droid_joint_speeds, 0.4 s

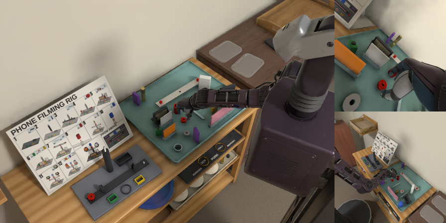R joints 8 36 -23 74 12 -41 44, 467 -335 51, 0 0 -100, 94 -34 0, 25, tips 12 13 104, 13 65 105, 5 36 62, -8 34 55, -18 33 50. Torso joints 833. Base. Camera 80 535 1184, 31 -57 -76, -88 -47 -1

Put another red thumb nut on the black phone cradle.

[0.06, -0.12, -0.03, -0.31, -0.06, 0.22, -0.03, 0.70, 0.000, 0.000, 0.000, 0.000, 0.000, 0.000, 0.000, 0.000, 0.000, 0.000, 0.000, 0.000, 0.000, 0.000, 0.000, 0.000, 0.000, 0.000, 0.000]
